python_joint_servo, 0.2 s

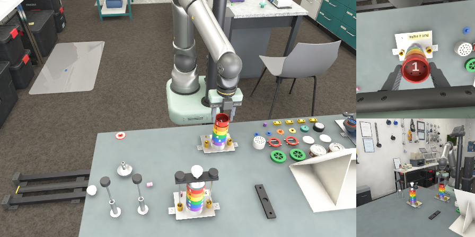R joints -66 16 41 107 -12 61 22, -44 444 159, 0 0 -100, -100 0 0, 55. Torso joints 437. Camera 188 1133 789, -7 -74 -66, -100 10 0
arm.servo_j([-1.145, 0.282, 0.720, 1.872, -0.207, 1.062, 0.379])
arm.gripper.move(0.055)
torso.move(0.437)

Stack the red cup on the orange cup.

arm.servo_j([-1.147, 0.289, 0.717, 1.879, -0.214, 1.049, 0.383])
arm.gripper.move(0.045)
